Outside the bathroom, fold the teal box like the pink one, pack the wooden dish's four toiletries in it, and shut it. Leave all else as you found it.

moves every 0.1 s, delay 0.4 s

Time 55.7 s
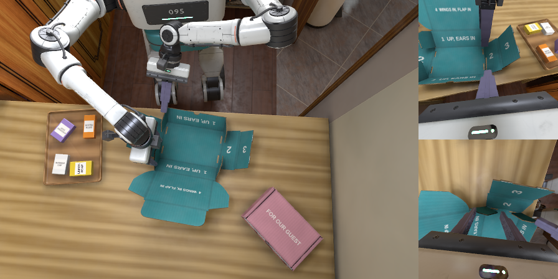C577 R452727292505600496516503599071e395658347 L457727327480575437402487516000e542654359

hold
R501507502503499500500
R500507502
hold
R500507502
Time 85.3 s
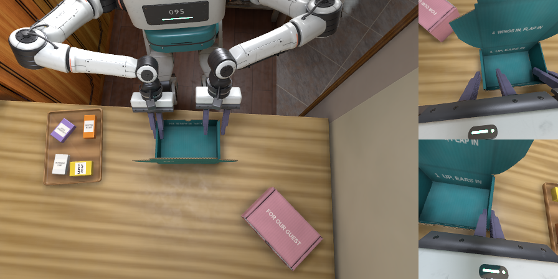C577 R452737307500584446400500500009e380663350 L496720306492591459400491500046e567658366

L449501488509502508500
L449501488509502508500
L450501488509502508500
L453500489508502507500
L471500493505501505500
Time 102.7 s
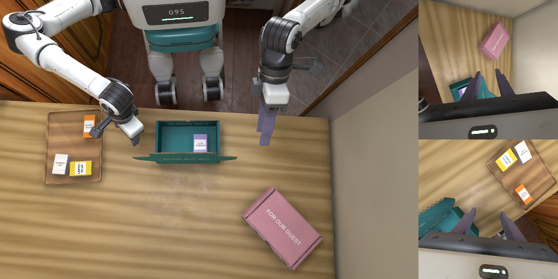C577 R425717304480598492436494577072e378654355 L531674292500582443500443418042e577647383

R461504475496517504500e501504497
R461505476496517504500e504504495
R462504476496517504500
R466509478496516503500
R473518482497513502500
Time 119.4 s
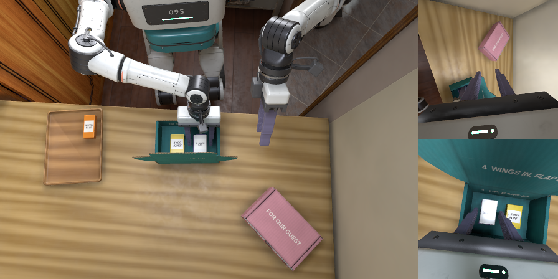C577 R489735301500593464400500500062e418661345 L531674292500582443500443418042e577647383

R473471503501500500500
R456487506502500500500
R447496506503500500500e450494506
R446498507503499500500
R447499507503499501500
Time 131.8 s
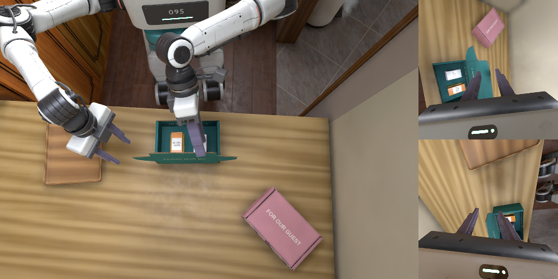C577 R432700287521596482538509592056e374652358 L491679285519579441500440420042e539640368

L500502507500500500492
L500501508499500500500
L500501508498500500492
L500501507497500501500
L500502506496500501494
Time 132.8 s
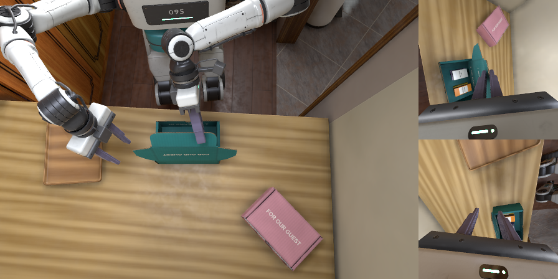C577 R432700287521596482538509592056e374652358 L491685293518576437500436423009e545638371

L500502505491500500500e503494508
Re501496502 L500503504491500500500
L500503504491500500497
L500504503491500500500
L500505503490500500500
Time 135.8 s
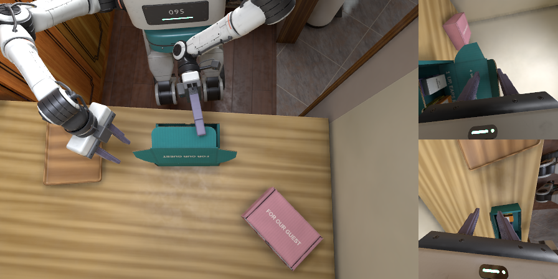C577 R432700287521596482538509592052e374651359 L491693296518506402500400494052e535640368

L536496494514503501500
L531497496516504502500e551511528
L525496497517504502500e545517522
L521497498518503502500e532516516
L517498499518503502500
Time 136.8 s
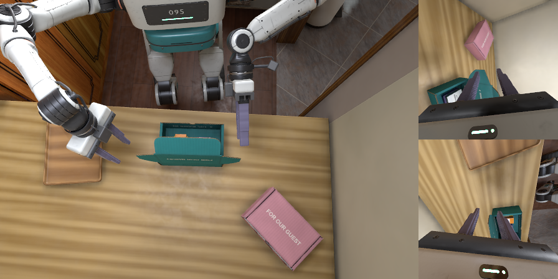C577 R432700287521596482538509592052e374651359 L521689292505554416501416446051e578642391

L503508496516496507500
L501509496515495508500
L499509496515495508500
L499510496515495508500e485502482
L499510495515494508500
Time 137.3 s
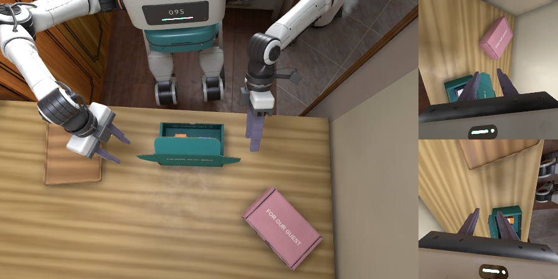C577 R432700287521596482538509592052e374651359 L527691290498580439510440421051e578644387

L499509495514494508500
L498509495514494508500
L498508496514494508500
L498508496515494508500
L498507495513495508500
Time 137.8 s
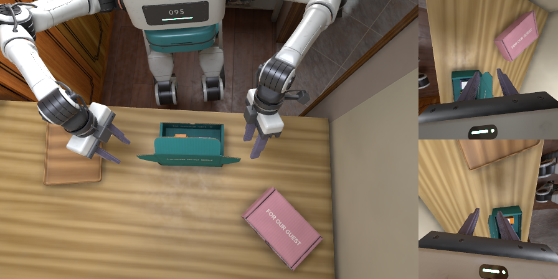C577 R432700287521596482538509592052e374651359 L527695288491592462525465410051e572646379

L499504497508497505500
hold
hold
hold
R510503498501501500492 L493504495499500500492
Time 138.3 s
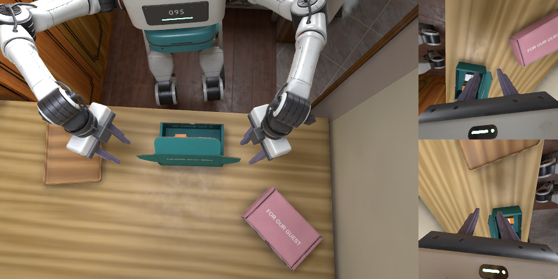C577 R432700287521596482538509592052e374651359 L525700286479597486537495407051e560653366

R520506496 L485508492499501500500
R524507495502501500500 L483510491500502499500
R522506496502502500492 L485508493499503500500
R519505498 L490505497499502500492
R515504499500501500492 L496502500
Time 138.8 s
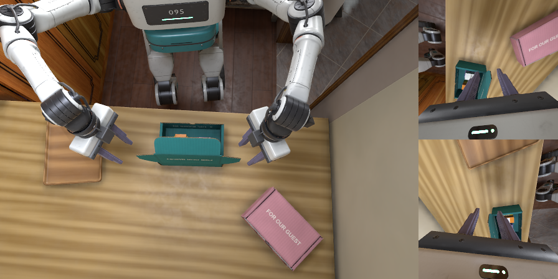C577 R436701286521596482539508592047e378651357 L522701284479597485537494407050e558654364

R508503500 L498501502500500500492
R503502502500500500492 L499501502
R501501503 L500500502500500500492
R501500502500500500492 L499500502
R501501502 L499501503500500500492
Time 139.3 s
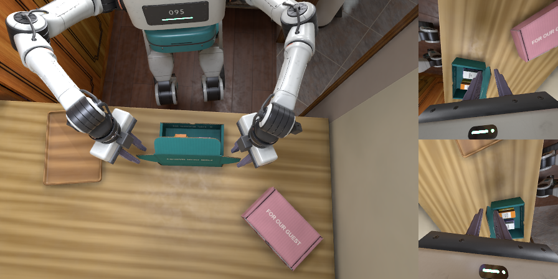C577 R445704285520597484541507591031e384652354 L518704283479597485534493406028e555655362

R502501503500500500494 L499501503
R501501503 L499501502500500500495
R501501502500500499497 L498501502
R501501502 L499501502500500500497
R501501502500500500497 L499501502
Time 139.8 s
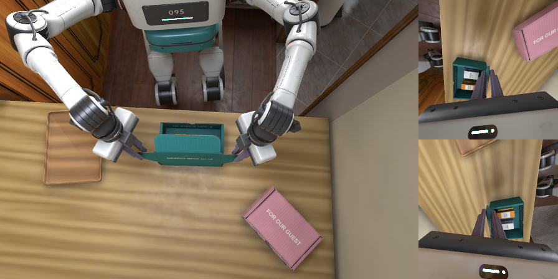C577 R445704286520597484541507591009e384652354 L517704284479597485534493406012e556654363

L500501501500499500500
hold
L500501500500500500497
hold
R500501500501502501500 L500501500500498500500
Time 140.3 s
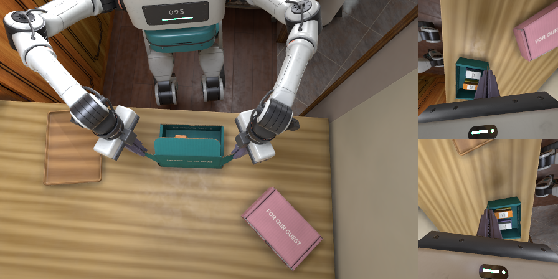C577 R446704288521596484540507591002e383652354 L517704285478596485534493406002e558654364

R502501503500508500500 L499501503500492501500
R503502505500515499500 L497501505500485501500
R504502506500518499500 L497501506500482502500e508489511
R504502506500519498500 L496502507500481502500
R505502507500519498500 L496502507499481502500
R505502506499518498500e502489508 L496502506499481503500
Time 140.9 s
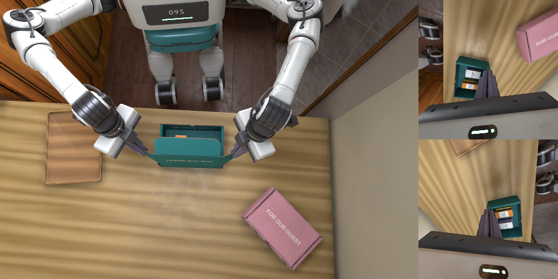C577 R446705289520596482548507588002e382651355 L516705286479596483542493409002e559653365

R505502506499518498500e504488508 L495502506499482503500
R505502506500519497500 L495502506499482503500
R506502505499519497500 L495502505499481503500
R506502505499518497500 L495502505499481504500
R506502505499518497500 L495502505498481504500
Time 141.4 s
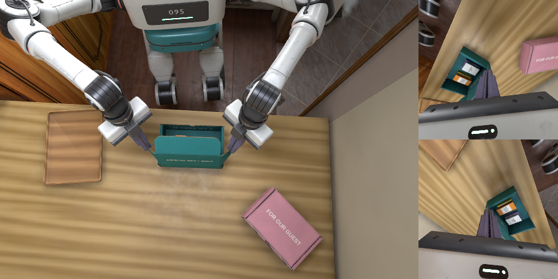C577 R449705292515595473575506566002e382646359 L514705290483595474571494429002e563648371

R506503505498518496500 L494502505498481504500
R507503504498519496500 L494503504498481504500
R507503504498519496500 L494503504498481504500
R507503503497518496500 L494503503497482505500e497493504
R506503503497518495500 L494503503497482505500e498496503
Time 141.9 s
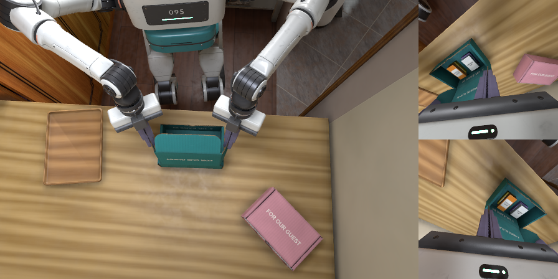C577 R453706296509593465594504534002e386639363 L510706294489593465592496461002e563641377

R507503503497518495500 L494503503497481505500
R506503503497517495500e515490507 L495503503497482505500
R503502502499511496500e509493505 L497502501498489504500
R501501501500505498500 L500501500500496502500
hold
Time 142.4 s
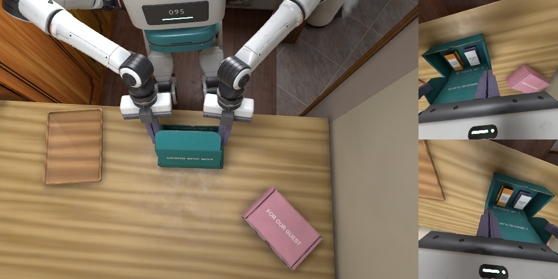C577 R457707297501590457600499501002e393634366 L506707296496590457600501494002e560637380

hold
R499505503495501498500e492500502 L502505503494498501500e509500505
R499509505488502498500e490499504 L502509507488497502500e514500510
R498511506486501498500e490500503 L501511509486496502500e514500510
R498511505487500499500e492501501 L501511508487497501500e511502506
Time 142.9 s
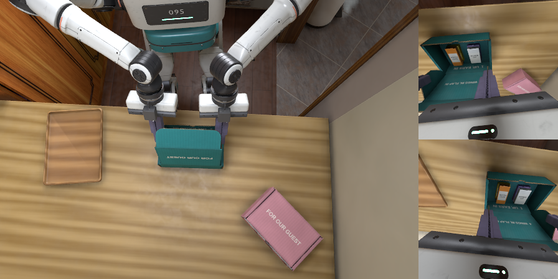C577 R458707298498589455600497491002e397632367 L505707296498589455600503503002e558635380

R497511504487499499500e496500501 L501512507487497501500e510505501
R497512504487499498500e498502498 L501512507487497501500e509509496
R497512504487499498500e499506493 L501513507487497501500e508513491
R497511503487499498500e502506492 L500512505488498501500e507515487
R498507501 L501508503493498501500e505511491
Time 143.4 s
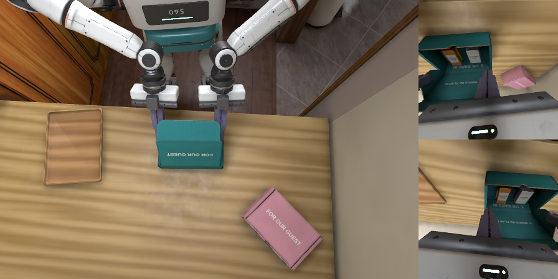C577 R458712301499574433600495493002e394631369 L505713301500574433600505505002e563635384

R499503500498500498500
L501501500501499502500
hold
hold
R500500500500500500500
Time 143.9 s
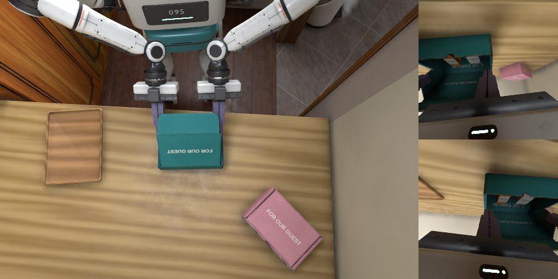C577 R458717302501561421600494497002e396632367 L504717303502561420600506507002e565639380

hold
L502501499501500501500
hold
R500500500500500500500
hold
hold
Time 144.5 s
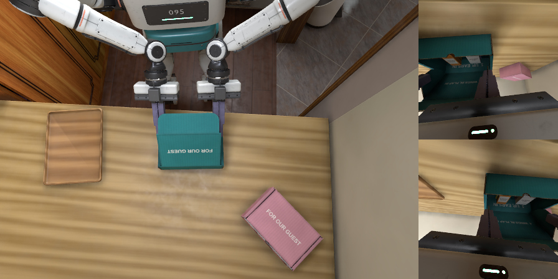C577 R458717302501561421600494497002e397632367 L504717303502561420600507507002e565640380

hold
R500500499500500499540
R500500499500500499540
R500500499500500499540
R500500499500500499540
R501500500500500499540
R501500500500500499526
hold
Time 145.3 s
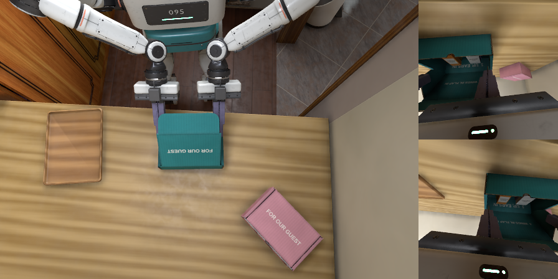C577 R458717302500561421600495497002e397632367 L505717303501561421600506507002e565640380

hold
hold
R499494510500498501500
R497483525500496504500
R491480527502494507500e477494515 L500501500
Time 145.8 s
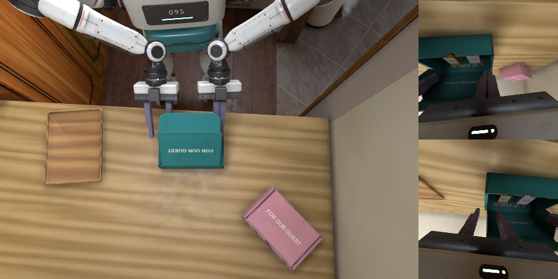C577 R458717302501561421600494497060e397632367 L505717303501561421600507507002e566640380

R482485519506493509500e465502512
R475492505511493508500e457512506
R471497494515493508500e455523499
R475497489515491507500
R485492489511487507500
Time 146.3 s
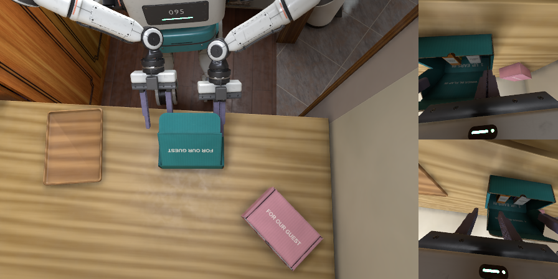C577 R456711310502562421600500502060e391630372 L505717303501561421600507507002e566640380

R497486491508484506500
R504482493506482505500
R508481494504481505500
R510480495503481504500
R510481495503481504500
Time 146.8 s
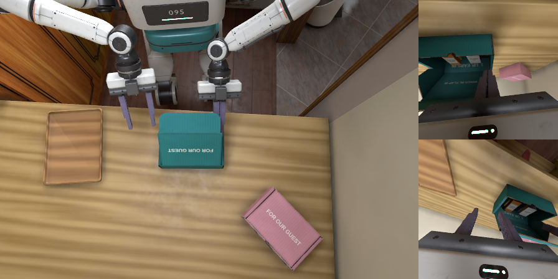C577 R444707309504578438597511521060e371639373 L505717303501561421599507507002e566640380

R510482495503481504500
R513484496503482504500
R515487497503482504500
R517491497503481504500
R519494498504481504500e515500488
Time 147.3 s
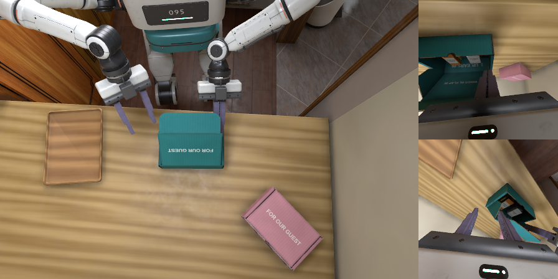C577 R448696305518585451581516557060e368643371 L505717303501561421600507507002e566640380

R521497499504481503500
R523499500503481503500
R523500500503482504500
R523501500503482504500
R523501500503481504500
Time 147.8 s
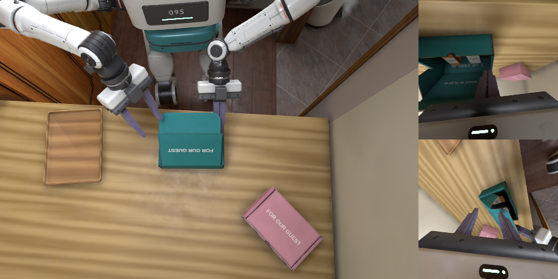C577 R457690304527590465555515582060e376644364 L505717303501561421600507507002e566640380

R523501500504481503500
R523503501504482503500
R521507501503483503500
R515513502502488503500
R507519502501494501500
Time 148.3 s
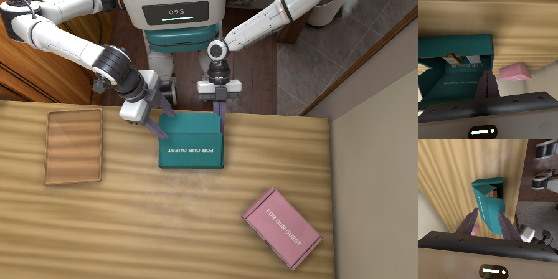C577 R470690304530593482521512597060e390646355 L505717303501561421600507507002e566640380

R502516502
R499508501499500500500
hold
hold
L500501499501500501540
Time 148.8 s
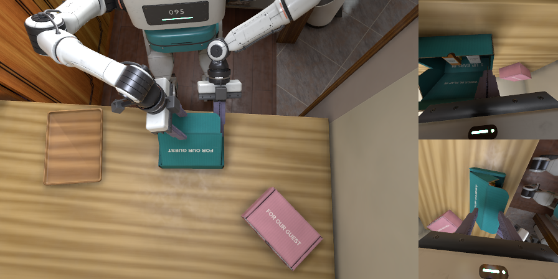C577 R478696305529595493499508600060e397650351 L505717303501561421600507507002e566640380

L500501499501500501540
L500501499500500500540
L500501500500500500540
L499500500501500500540
L500500500500500501538
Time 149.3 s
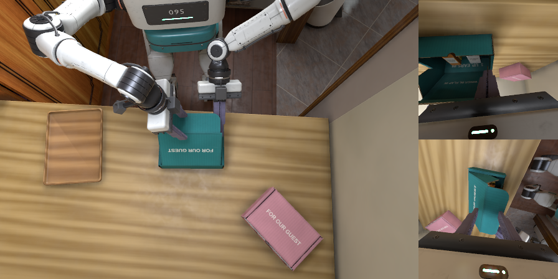C577 R477697305529595492499509600059e396650351 L505717303501561421599507507002e566640380

hold
L500500500500500500500
hold
L501493509500502498500
R501502501 L504483524500505495500
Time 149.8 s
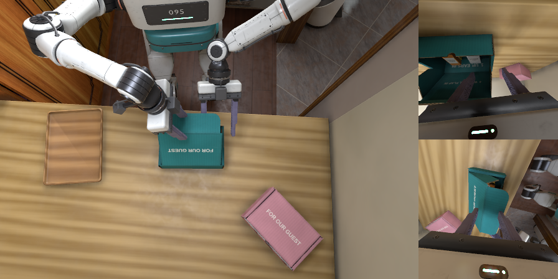C577 R477697305529595492499509600060e396650351 L505717303501561421599508507080e566640380

L511481527502506494500
R501503502 L521488519506505494500e530506525
L531499504512503497500e538524516
R501503501 L539509490516500500500e534530508
R501503502 L539515478518499502500
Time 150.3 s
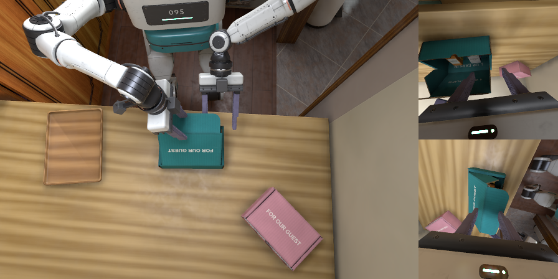C577 R477698306529595492499509600059e396650351 L507711311500562421600502501080e571638388

R500503502 L533516469517500502500
R500503501 L522515461514501503500
R500503501 L509514455511501504500
R500503502 L501513451509502504500
R500503502 L498512449508502504500
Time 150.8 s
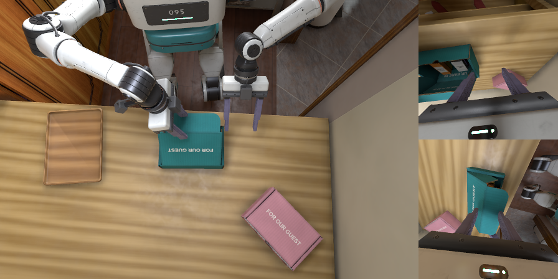C577 R478699307529595492499509600059e396651351 L524715306499579439600501500080e584648392

R501503502 L495512451507502504500
L489512455507502505500
R501502502 L477513467508502505500
R500503502e499497502 L463513484508502505500
R500503502500501500500 L453511497507502504500
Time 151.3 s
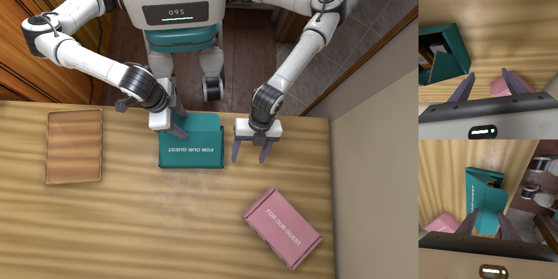C577 R478700307529595492499509600059e395651351 L527722281491590457600509498080e576656375

R500502501 L451510503507502504500
R500502501 L451510505507502504500
R500503502 L452511506507502504500
R500503502 L457508506506502504500
R500503502 L465506506e478502495
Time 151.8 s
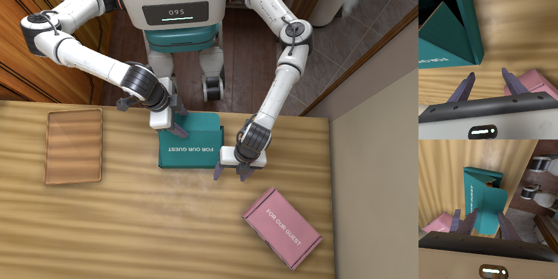C577 R478701308529595492500509600059e395650351 L510729270481594472598519496080e556666358

R501503502 L472503507501500501500
R501503502 L477500507
R501506499 L484500506
R500513495 L493500503
R500518491
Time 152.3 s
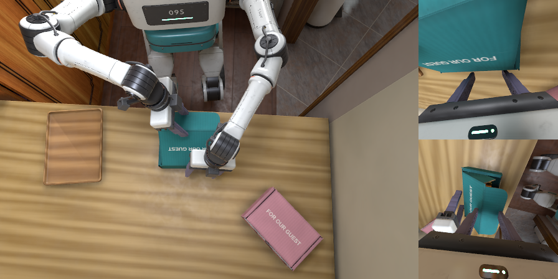C577 R478702309529595492500509600059e394650351 L487733274474595483597525496080e540671352

R500519488
R500519485497500500500
R500518483493500500500
R500517486491500500500
R500517492490500500500
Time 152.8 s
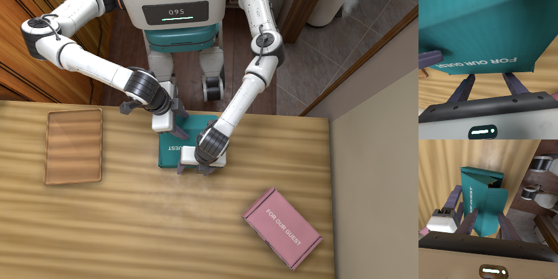C577 R478708308529595492500508600060e394652350 L482733275474595483597525495080e537670352

R500518497491500500500
R499518500493501500500
R499515502496501500500
R499510502
hold
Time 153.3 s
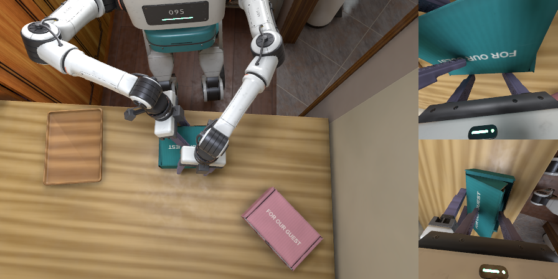C577 R478717302529594481499520598060e392655349 L482733275474595483597525495080e537670352

hold
R499505503505500500505 L513488498
R499506505508500500500 L526475496
R499506507510500501500 L533468494
R499506507510500501500 L533470496
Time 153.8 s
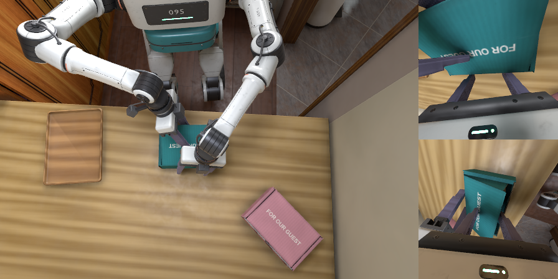C577 R478720303529592474500527596061e390655350 L482733276474595483597526496080e537670352

R500507507510500501500 L536472502499500500500
R500507507509500501500 L540475509
R500507506509500500500 L544477514498500501500
R500508505509500500500 L545479516497500501500
R500509503509500500500 L545479518497500500500
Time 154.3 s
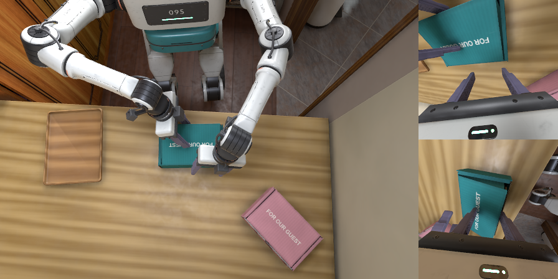C577 R478722305529595487500513599068e391658348 L498718274474595482597526496080e545664355

R500510502509500501500 L544479518498501500500e533489525
R500511501508500501500 L544480517498501500500
R500510500507500500500 L542482516498500501500
R500506501505500500500 L526489510
R500505501 L508496503
